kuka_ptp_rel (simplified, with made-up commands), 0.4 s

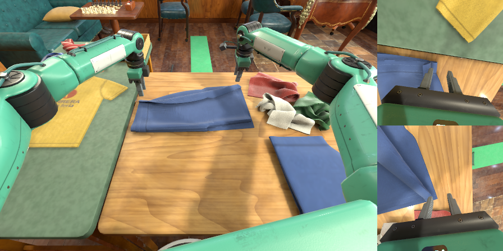R joints 87 35 -87 50 -97 81 -62, 804 -402 833, 14 -4 -99, 96 -22 15, 37. L joints 90 5 -96 42 94 -86 114, 782 51 835, 1 0 -100, 97 -23 1, 36. Torso joints 510. Base. Head -12 48. Camera 134 -18 1299, 65 -14 -75, -21 -98 0

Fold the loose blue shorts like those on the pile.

R: PTP_REL {A1 0.03, A2 0.31, A3 -0.01, A4 0.58, A5 -0.02, A6 0.07, A7 0.26}
